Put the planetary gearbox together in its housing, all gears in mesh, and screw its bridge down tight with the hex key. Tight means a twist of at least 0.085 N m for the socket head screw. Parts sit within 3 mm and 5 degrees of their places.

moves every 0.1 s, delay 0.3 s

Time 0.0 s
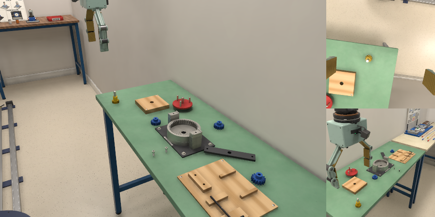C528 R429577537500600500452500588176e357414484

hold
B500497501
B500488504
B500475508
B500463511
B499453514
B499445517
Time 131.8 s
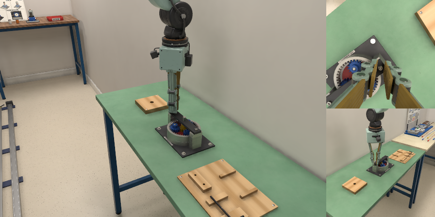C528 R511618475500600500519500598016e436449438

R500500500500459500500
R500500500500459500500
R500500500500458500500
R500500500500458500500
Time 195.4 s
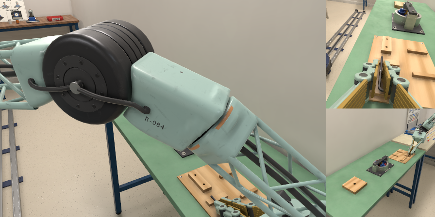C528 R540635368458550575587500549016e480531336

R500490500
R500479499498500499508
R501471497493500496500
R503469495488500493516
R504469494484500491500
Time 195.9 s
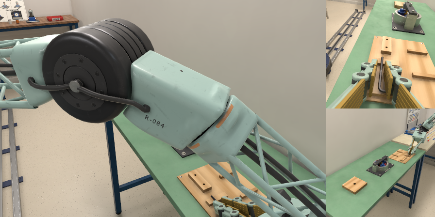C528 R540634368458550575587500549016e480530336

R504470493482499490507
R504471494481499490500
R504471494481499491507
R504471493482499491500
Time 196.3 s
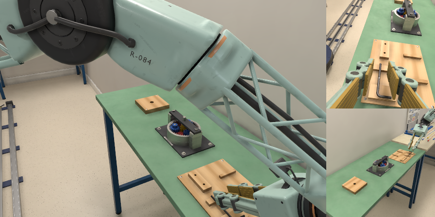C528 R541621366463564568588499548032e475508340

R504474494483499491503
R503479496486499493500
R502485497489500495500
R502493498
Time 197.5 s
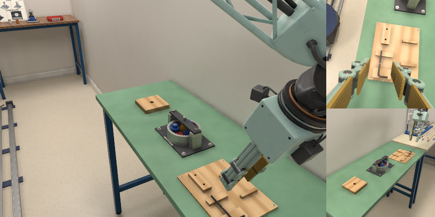C528 R544603362480591537587500549050e460470355

hold
hold
hold
hold
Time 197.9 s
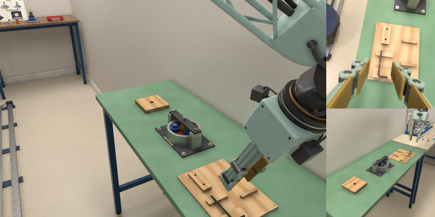C528 R544603362480591537587500549050e460470355

hold
hold
hold
hold
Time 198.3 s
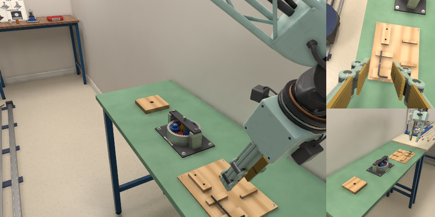C528 R544603362480591537587500549050e460470355

done
